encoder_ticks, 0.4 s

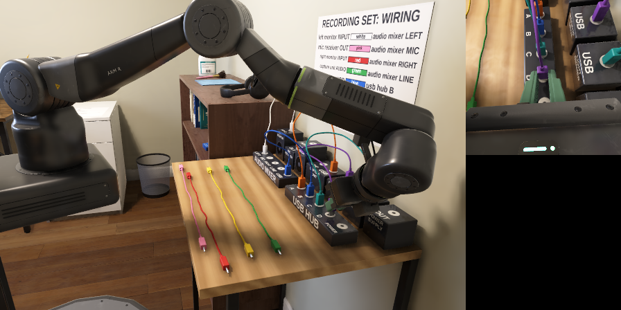R joints 50 81 27 38 98 -125, 539 -444 822, 23 68 -70, 95 -31 0, 15. Torso joints 478. Base. Camera 19 -835 1153, 52 79 -34, 84 -55 0
2620,2969,2356,2480,3166,622,15,478,0,0,2048

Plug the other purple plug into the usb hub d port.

2622,2964,2368,2472,3154,616,0,478,0,0,2048
